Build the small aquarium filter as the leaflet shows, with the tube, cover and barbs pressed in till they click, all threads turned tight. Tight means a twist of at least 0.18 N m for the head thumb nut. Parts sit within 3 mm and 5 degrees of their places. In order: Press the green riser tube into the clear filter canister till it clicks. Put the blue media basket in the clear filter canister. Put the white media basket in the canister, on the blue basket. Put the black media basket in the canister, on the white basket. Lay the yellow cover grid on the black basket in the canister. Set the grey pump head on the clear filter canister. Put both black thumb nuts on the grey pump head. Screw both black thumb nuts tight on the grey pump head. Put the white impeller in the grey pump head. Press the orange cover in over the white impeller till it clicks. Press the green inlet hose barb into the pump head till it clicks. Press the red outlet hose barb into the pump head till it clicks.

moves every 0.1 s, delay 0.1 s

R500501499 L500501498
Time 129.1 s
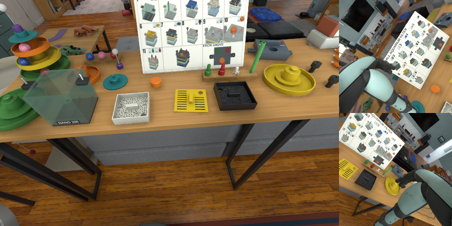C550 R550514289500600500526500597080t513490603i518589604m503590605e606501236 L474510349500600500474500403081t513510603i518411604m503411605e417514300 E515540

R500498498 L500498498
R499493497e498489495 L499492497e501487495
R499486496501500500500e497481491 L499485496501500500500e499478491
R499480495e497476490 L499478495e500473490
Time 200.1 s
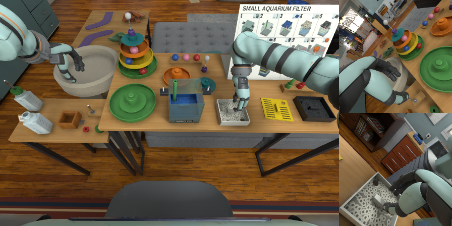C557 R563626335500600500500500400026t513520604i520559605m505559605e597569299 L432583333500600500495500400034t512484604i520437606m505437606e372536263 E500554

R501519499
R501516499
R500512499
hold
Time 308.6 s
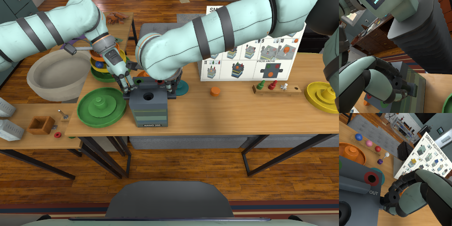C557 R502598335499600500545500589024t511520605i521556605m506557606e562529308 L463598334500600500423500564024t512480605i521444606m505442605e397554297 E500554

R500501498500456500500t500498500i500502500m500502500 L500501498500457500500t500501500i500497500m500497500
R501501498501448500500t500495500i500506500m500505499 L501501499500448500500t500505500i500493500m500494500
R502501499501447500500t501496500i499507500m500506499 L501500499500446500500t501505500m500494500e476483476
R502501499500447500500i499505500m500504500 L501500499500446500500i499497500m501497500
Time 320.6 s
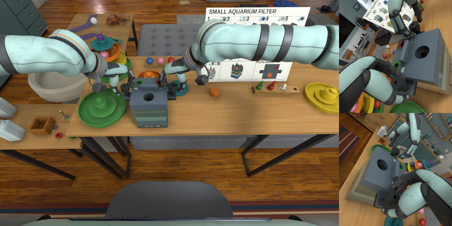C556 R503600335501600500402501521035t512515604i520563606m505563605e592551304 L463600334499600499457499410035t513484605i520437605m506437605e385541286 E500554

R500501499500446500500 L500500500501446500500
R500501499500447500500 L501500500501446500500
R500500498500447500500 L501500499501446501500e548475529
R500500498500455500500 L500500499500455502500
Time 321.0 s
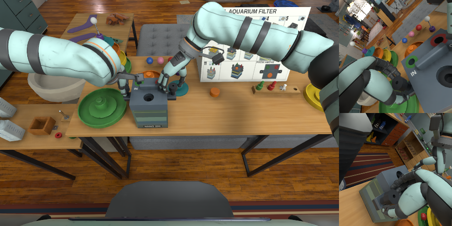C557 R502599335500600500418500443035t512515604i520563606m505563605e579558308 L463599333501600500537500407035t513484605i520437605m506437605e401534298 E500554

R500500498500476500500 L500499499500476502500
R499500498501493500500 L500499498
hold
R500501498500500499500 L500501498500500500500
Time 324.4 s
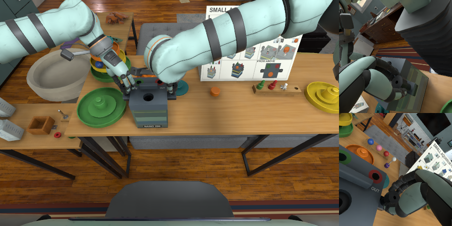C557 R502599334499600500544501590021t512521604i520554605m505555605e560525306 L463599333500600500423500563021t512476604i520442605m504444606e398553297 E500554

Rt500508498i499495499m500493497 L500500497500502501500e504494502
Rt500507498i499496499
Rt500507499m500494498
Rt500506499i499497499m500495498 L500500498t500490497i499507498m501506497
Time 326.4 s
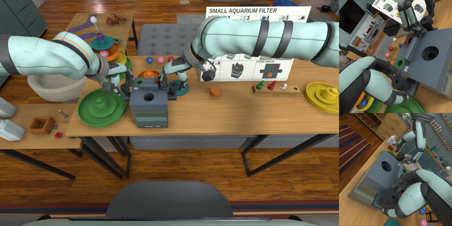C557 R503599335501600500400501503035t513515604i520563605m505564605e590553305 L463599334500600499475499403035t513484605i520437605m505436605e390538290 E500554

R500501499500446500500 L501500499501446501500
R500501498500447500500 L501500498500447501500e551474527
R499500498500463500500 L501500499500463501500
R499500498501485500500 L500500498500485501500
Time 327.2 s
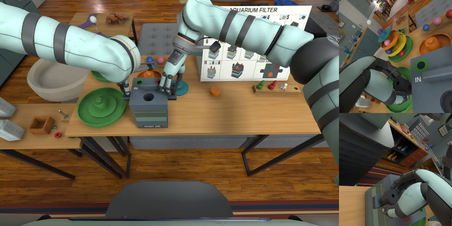C557 R502598334499600500432500427035t513515604i520563605m505564605e574556310 L463599333500600500556500417035t513484605i520437605m505436605e408529300 E500554

Rt500501500i500499500 Lt500499500i500501500m500501500
R501502499t500505500i500495500m500496500 L501502499t500495500i500505500m500505500
R502502497 L502502498500501500500
R502502497500501500500t500504500i500495500m501496500 Lt500495500i500505500m500505500
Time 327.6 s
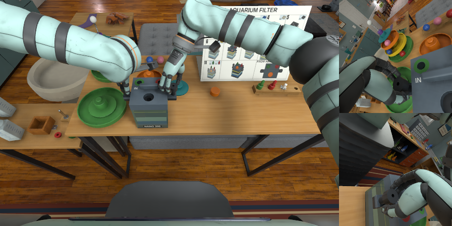C557 R502599334500600500432500427031t513518604i520560605m505562605e574557309 L463599333499600500556501417030t513482605i520440605m505439605e408529300 E500554

R501501498500502500500t500504500i500495500m501496500 L501501499500501500500t500501500i500505500m500505500
R500500499500502500500i500495500m500496500 L500501499500502500500i500505500m500505500
R500501499500503500500t500499500i499500500m500496500 L500501499500503500500i499500500m500502500
R501501499501518500500m500496501 L501501499500518500500t500494499i499502499m500501499
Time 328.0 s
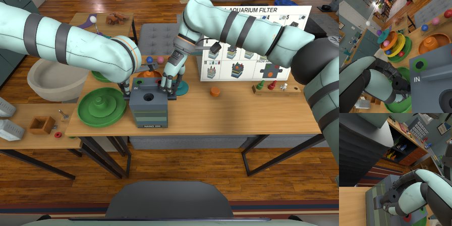C557 R503599334500600500430500429024t513520605i521557606m505557605e575557309 L463599334499600500554501416025t513482605i521444606m505444605e408529300 E500554

R501501499501539500500t500501500i499498500m500500501 L501501498500539499500t501488498i499504499m500503499
R501500498500550500500t500507499i500494499m500498499 L500500498500550499500t501484496i499506498m500505497
R501500498500553501500t501512497i499492498m499496497 L500500498500553500500t501487497i499507498m500506498
R501501499500554501500t501514497i499492498m499493497 L500501499500554500500i499508498m500507498
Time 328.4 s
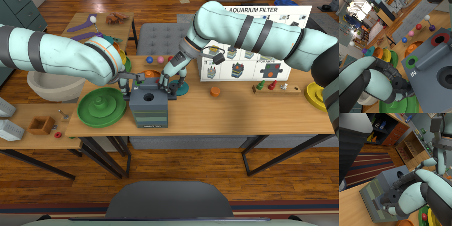C557 R503599334501600500402501480023t512521604i520556606m506557606e590554304 L463599333499600499498499400022t513478604i520443605m505444605e390539290 E500554

R501500499500553501500t502513497 L500501499500554500500t500488497i499509498
R500500499500552501500i499492498 L500501498500553499500
R500500499500552501500 L500500499500551499500
R500500499500552501500 L500500500500551499500
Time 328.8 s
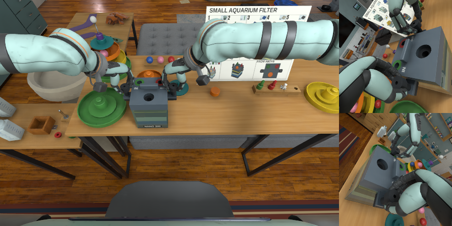C557 R503599334501600500417501557021t512522604i521555606m505556605e592542303 L463599333498600500426499433022t514478604i520443605m505444605e383541283 E500554

R500500499500553500500 L500500500499553499500
R500500499500554500500 L500500499499553499500
R500500499501554500500 L500500499499554499500
R500500499500554499500e445468505 L500500499499554500500e529511528
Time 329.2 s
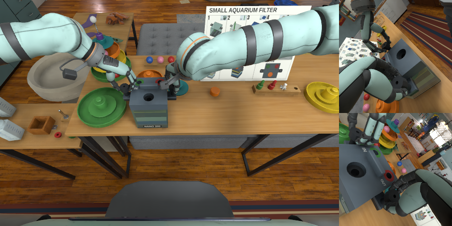C557 R503599334499600499484500599021t512522604i521555606m505556605e576534307 L463599334499600500400499506022t514478604i520443605m505444605e388550290 E500554

R500500499500553499500 L500500498500554500500t498489497
R500499498501539499500 L500500499500540500500
R500499498500518499500 L500500499500518500500
hold
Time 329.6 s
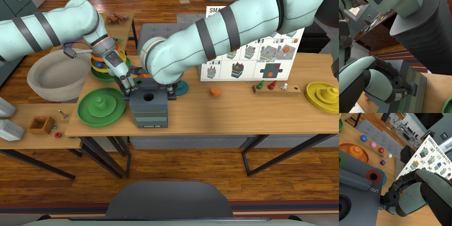C557 R503599334499600501547500588021t512521604i521555606m505556605e559524306 L463599334500600500425500566022t513478604i520443605m505444605e399552298 E500554

R501500499 L501500499
Rt503513496m501496498
hold
Rt502510498i498494498m500497499 Lt500492498i500506498m500505498
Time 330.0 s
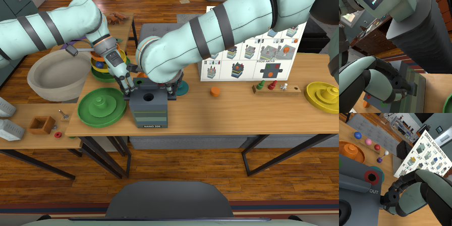C557 R503599334500600500548500588021t512521604i521555606m505556605e559524307 L463599334500600501426500567022t512478604i520443605m505444605e399552299 E500554

R501500499500499500500t500503500i499498500m499499500 L501500499500498500500t500498500i500502500m500502500
R501500499500498500500t500499500i500501500m499500500 L501500499500497500500t500501500i500499500m500499500
R501500499500498500500t500499500i500501500m500501500 L500500499500497501500t500501500i499498500m500499500
R501500499500493500500t500499500i500502500m500502500 L501500499500493501500t500502500i499498500m500498500
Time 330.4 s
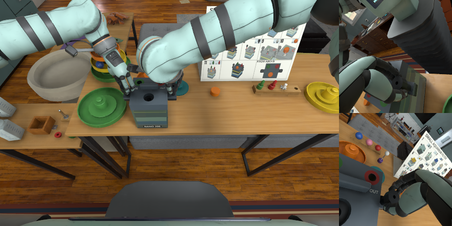C557 R503599334500600500546500589025t512519605i521556606m504557605e559524307 L463599334500600500424500565025t512480604i520441606m505442606e398552298 E500554

R501501499500474500500t500498500i500503500m500503500 L501501499500474500500t500502500i500498500m500498500
R501501498500455500500t500495500i500508500m500506500 L501501498500455500500t500505500i500496500m500494499e471492477
R501501498500448500500t501495500i500506500 L501500498500448500500
R502501498501446501500t501497500m501503500 L501500499501446500500
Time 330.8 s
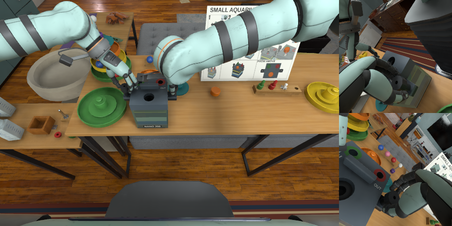C557 R503598334501600499491501600035t512515605i521563606m505562605e577533307 L463598333499600500401499513033t512483604i520438606m505437605e389548290 E500554

R502500499501446501500t501500500 L501501499501446500500m500499500
R502501499500446500500e535513488 L501501498501447499500
R501501500500448501500 L501501498500450499500m500501500
R500501500500450501500 L501501498500451499500
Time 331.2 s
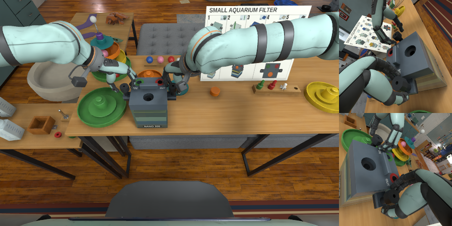C556 R503600334501600500421501562036t513515605i521563606m506563605e591542303 L463600334499600499422499438035t512485604i520437606m505436605e383540284 E500554

R500502501500450501500 L501502500501449500500
R500501501500448501500 L500500501501447500500
R500501500500447501500 L501500501501446500500
R500501498500446501500 L501500500501446500500
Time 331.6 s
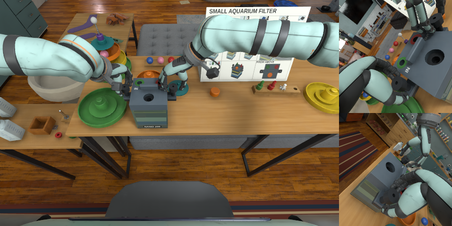C557 R503600335500600500401500488036t513515605i521563606m506563605e589552305 L463600334500600499489499401035t512485604i520437606m505437605e391537291 E500554

R500500498500446500500i499500499 L501500499501446501500e546479529
R500500498500449500500 L500500499501449501500
R500500497500467500500 L500499499501467501500
R499500497501488499500
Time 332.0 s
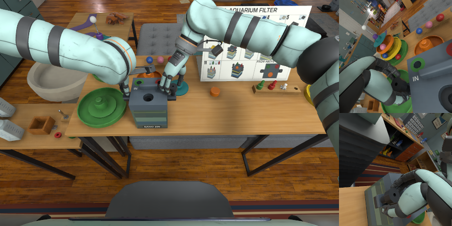C557 R503599334499600500431499428035t513515605i520563605m506563605e575556309 L463599334501600501554500416035t512485604i520437606m505437605e408528299 E500554

R499501497501498499500 L500500497500498501500
hold
L500501499
R501501500
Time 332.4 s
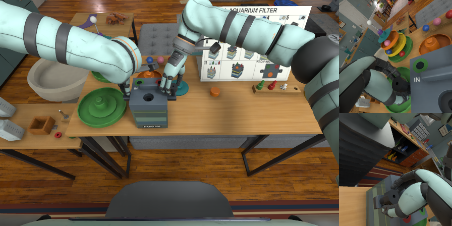C557 R503599334500600500432500426035t513515605i520563605m506563605e574556310 L463599334500600501556501417035t512485604i520437606m505437605e409528300 E500554

hold
Rt500506500i500496500m500495500 Lt501495500i500506500m500505500
R500500498
R500500497500501500500t500505500i500496500m500495500 L500501498499501500500t500495500i500506500m500505500
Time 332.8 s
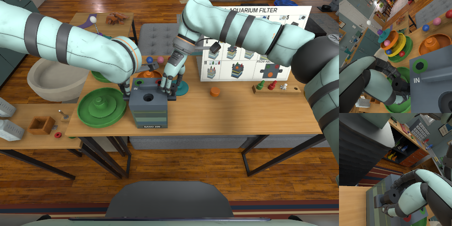C557 R503599334500600500432500427028t513519605i520561605m506559605e574556309 L463599334500600501556501417028t513482604i520441606m505440605e409528300 E500554

R500500498500502500500t500505500i500496500m500495500 Lt500496500i500506500m500505500
R500500499500502500500t500500499m500495500 L500500499500501500500t500501500i500506500m500505500
R500500499500502500500i500496501m500500499 L500500499501502500500t500499500i500502500m500501500
R501501498500512500500t500504499i501500500m500498499 L500501498500513500500t500492499i500503499m500502499
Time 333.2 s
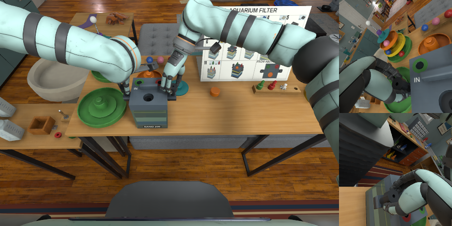C557 R502599334500600500430500428025t513520604i520558605m506557606e575556309 L463599334500600500554501416025t513481605i520445606m505444606e408528300 E500554

R501501498500533500500t501510498i500498499m500496498 L501501498499533500500t501486497i499505498m500503498
R501501499500548500500t502515497i499496498m499493498 L501501498500547500500t501485496i499507498m500505498
R500500499500552500500i499495499m499492498 L500501498501552500500t500485496i499509498m500507498e455517471
R500500499500553501500i499495499 L499501498500554500500
